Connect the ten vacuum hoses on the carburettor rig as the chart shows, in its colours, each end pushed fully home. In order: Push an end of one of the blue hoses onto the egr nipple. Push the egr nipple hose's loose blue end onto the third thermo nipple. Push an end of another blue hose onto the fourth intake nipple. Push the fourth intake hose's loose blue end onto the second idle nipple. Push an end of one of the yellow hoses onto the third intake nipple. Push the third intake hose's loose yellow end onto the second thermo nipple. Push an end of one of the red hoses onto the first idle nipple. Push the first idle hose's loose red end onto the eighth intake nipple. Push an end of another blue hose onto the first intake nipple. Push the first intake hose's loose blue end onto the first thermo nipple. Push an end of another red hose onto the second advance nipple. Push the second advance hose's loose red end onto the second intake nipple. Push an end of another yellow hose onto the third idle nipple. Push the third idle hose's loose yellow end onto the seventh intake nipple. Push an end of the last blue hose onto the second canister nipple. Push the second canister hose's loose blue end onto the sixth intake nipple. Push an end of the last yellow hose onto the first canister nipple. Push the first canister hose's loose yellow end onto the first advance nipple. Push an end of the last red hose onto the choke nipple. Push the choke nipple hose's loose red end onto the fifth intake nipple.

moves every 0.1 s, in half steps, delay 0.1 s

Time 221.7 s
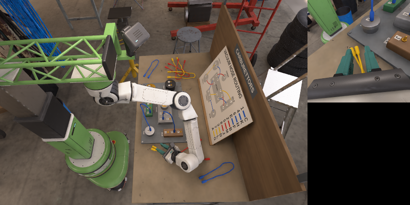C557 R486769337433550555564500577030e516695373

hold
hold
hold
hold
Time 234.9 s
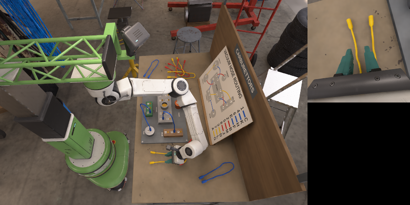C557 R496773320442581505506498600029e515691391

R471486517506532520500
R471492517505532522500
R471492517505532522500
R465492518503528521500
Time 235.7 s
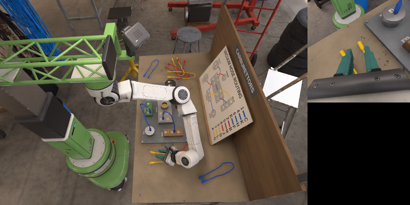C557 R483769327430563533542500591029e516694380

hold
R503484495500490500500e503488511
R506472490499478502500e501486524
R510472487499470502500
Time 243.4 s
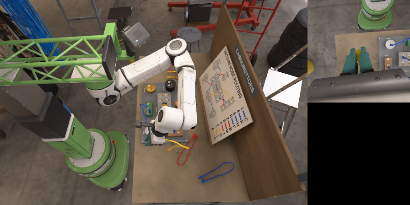C557 R475694316458591495488500599012e513638401

Re511540497
R502500501499500497500e509542496
R505500508498502496500e502528508
R509502515495508497500e496516518
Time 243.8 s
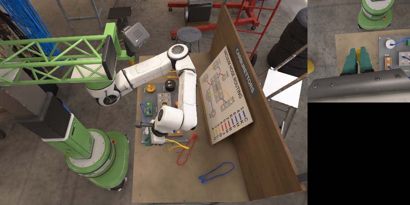C557 R475694316459591495488501599012e515646401

R515502526492512497500e489514533
R519502531490514496500e485516543
R524504541487518494500e478522555
R530504547485522493500
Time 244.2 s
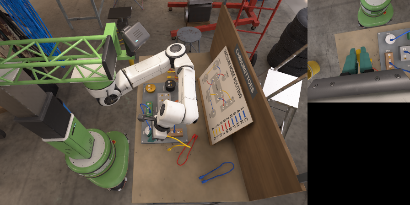C557 R479695322460591492497507600012e513649407

R534504554483526494500
R537506561479530492500
R540506565480530490500e458558568
R540506565481530488500e455568557
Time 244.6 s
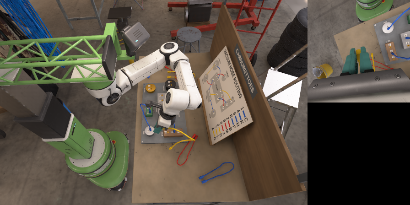C557 R486696334463592487517521596012e506658421

R541506563481530488500e456564548
R541506563481530488500e449540551
R541508563481530488500e448528550
R541504563482532487500e448514550
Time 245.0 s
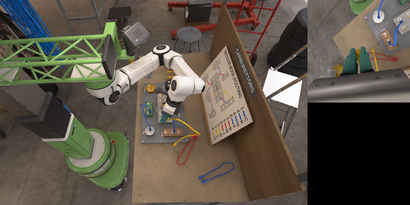C557 R496698349467592480542533584012e493671435

R540506565482532487500e443508549
R540504565482530487500e444500545
R539506562482530487500e448504538
R539508562483532485500e451512533
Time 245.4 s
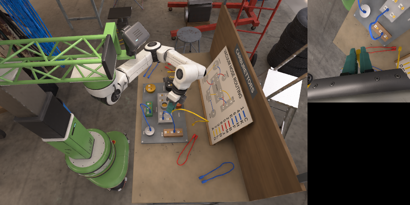C557 R504699361470592475560538570012e484672443

R541504563482532484500e454508528
R541504563482530484500e459498524
R541506563485530483500e463494522
R541504563485530483500e464498520
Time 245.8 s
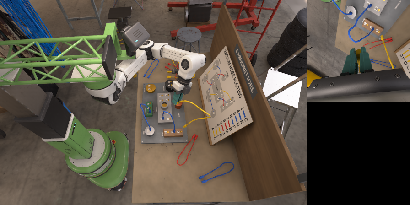C557 R512700375474592469578539549012e475674449

R541504563485530483500e469500516
R540506565486530482500e474504512
R539506562486530482500e476500511
R539506562486530482500e483498508
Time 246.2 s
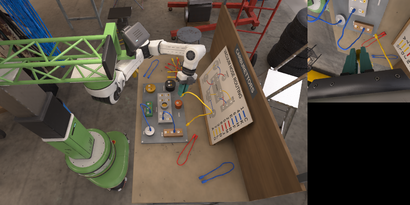C557 R521701389478591464591532527012e468674452

R539506562486530482500e487498506
R538510559485530479500e491502504
R534518552485530479500e491502504
R529526544487528480500e491504504
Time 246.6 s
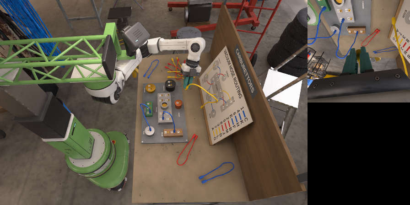C557 R529703401482589458598521503012e465674453

R523534535488526481500e492510502
R518546528490524482500e491526499
R513558520493520484500e493538496
R508564514494516487500e490540496
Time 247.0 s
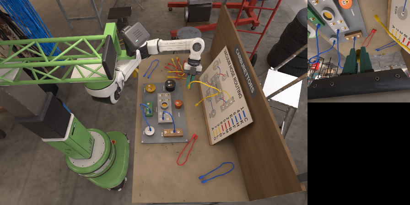C557 R534712408485587453598508483012e464676454

R498570503495512490500e486542496
R489572498497508493500e482544496
R481568493498504496500e476542497
R474562493
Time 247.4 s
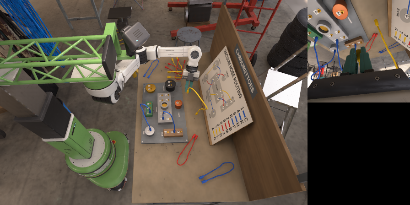C557 R533727409487587452597501475012e461685453

R464554489
R456548487
R449540487
R443534486e448524503
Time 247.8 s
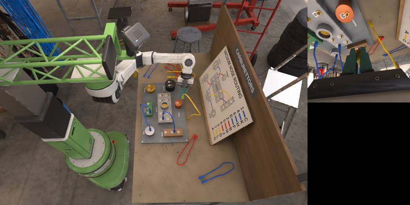C557 R525739407487587451597500475012e453694452

R438530482
R436530481
R436530481
R438528482
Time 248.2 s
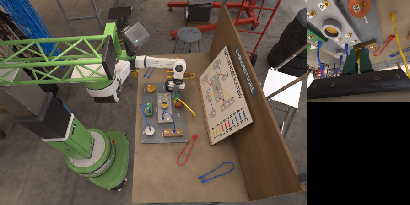C557 R512745403488587451597500475012e441700453

R441530485
R447532486e450516493
R456534487
R462536488
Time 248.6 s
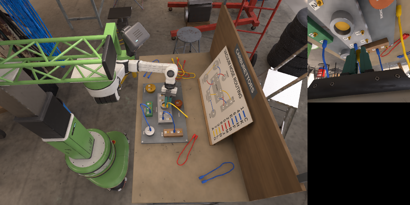C557 R500752400487587452597500475012e429705451

R469534493
R477530495
R486526496
R492522497
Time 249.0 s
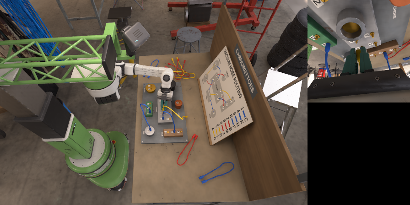C557 R494759399487586451597500475012e423708449

R497518501
R500512500
hold
hold
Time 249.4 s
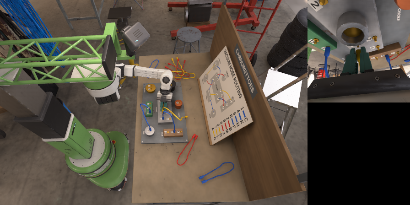C557 R494763398487586451597500475012e421710448

R499506502498502499500
R499512502
R499514502
R500512500
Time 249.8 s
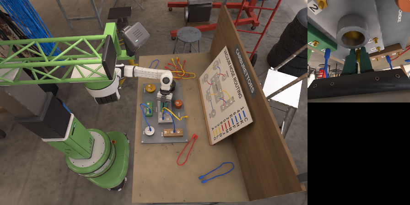C557 R494765399487586451597500474012e421711447

R500514500
R500516500
R501518503
R501520503
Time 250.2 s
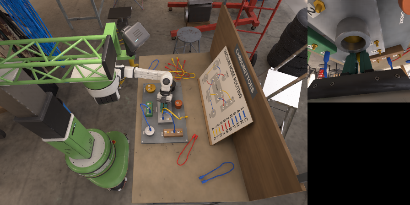C557 R494767398487585450597500474012e421712446

R501524503
R501528503
hold
hold
R501516503
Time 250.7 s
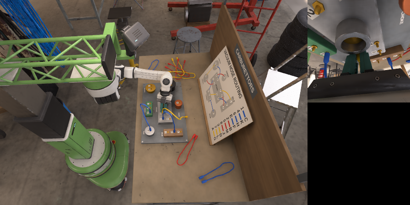C557 R494767398487586450596499474012e421712446

R501506503
R501504503
hold
hold
R501520503
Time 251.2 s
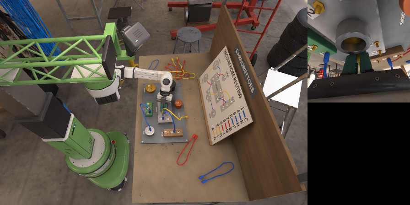C557 R494767398487586450597500474012e421713446

R501532503
R501536503
hold
hold
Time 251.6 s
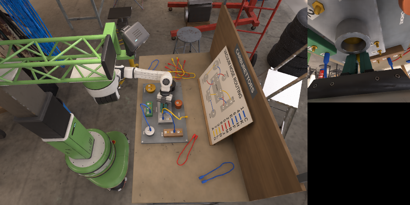C557 R494767398488586450596499473012e421713446

R501516503
R501500503e503494507
R501496503
hold
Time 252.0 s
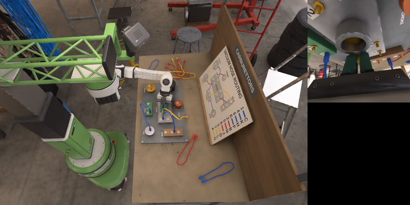C557 R494767398487586451597500474012e421712446

hold
R502496501511500497500
R502500501519500496500
R502506501515500495500
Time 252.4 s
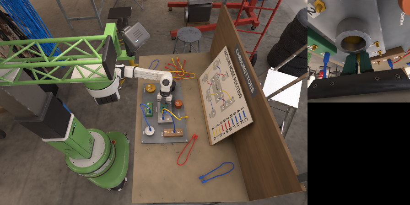C557 R494767398488589455597500474012e421711447

R501512503
R501520503
R501526503
hold
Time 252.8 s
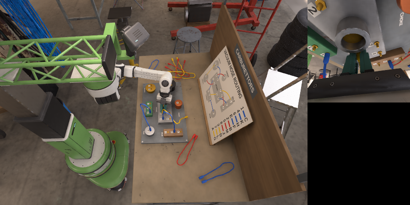C557 R494768398489590457597499474012e421711448

hold
hold
R502512501
R502502501
R502498501
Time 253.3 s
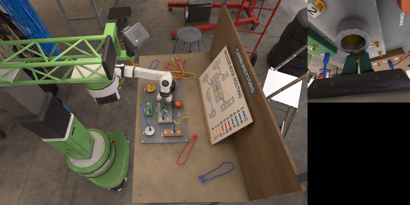C557 R494768398489590458597500474012e422711448

hold
hold
R502498501503498499514
hold
R502500501501500498500
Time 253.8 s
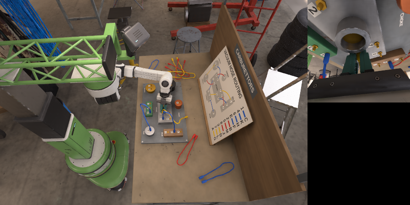C557 R494768398489590459597500474012e422711448

hold
hold
R500498500
hold
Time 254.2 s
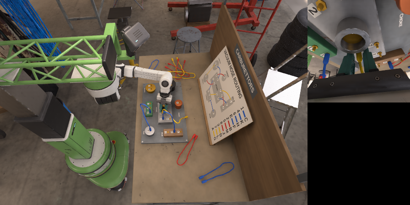C557 R494768399489591459597500474026e422711448

hold
R500488504
R501466510499502502500
R508440514497504501504
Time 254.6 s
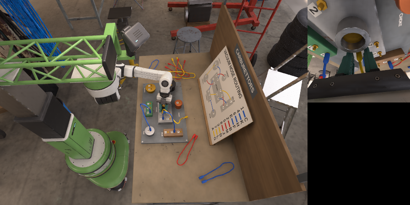C557 R494767399490591459597500474026e421710448

R516420512499506497500
R521418508504514490500
R525430501505524484500
R533448497505530480500e534466517
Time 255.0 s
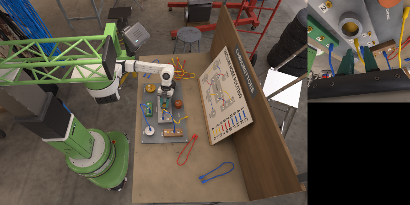C557 R497752402490591460595497469030e425703452

R542464493508532479500
R547476492508532479500
R551486490508534479500
R553492491510534480500
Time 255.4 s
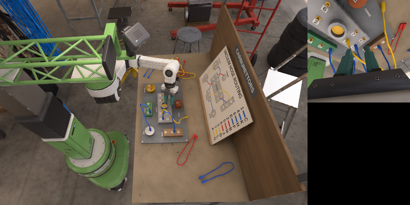C557 R505743400495594467584486448030e434697455

R554496489509532482500
R556500490511532483500
R555504492511534483500
R553508491513534482500e548484495
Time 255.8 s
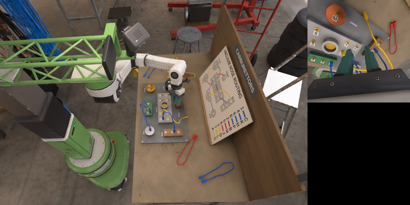C557 R516742398500597474566480428030e445695454

R551514490512534484500e546486494
R546524491512534484500e541492490
R541534495512534484500
R531546496513532487500
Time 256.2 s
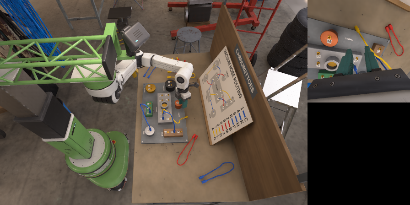C557 R527745396506598482543481412030e455692453

R526560495513530487500
R519564496511524490500
R513562494
R506548494501504498500
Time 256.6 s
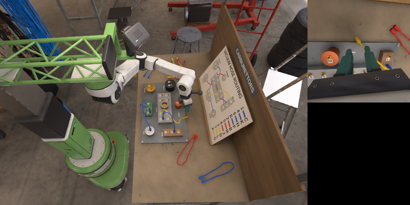C557 R533757395511599489522486403030e459695450

hold
R500504500
hold
hold
R498488492507490500500
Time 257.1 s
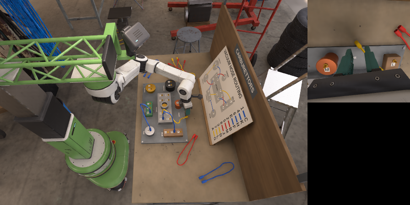C557 R534763395512599489520487403030e460698448

R499480483515480502500
R499480483520474503500
R500484488521472501500
R500486493521470501500
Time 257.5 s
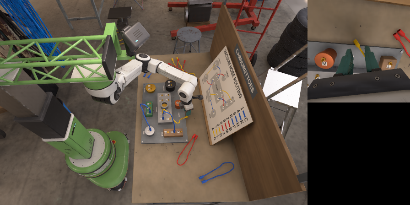C557 R534760392512599499531495405030e465696447

R501488491522470499500
R501496491523472498500
R501506491523474498500
R501524498515480498500
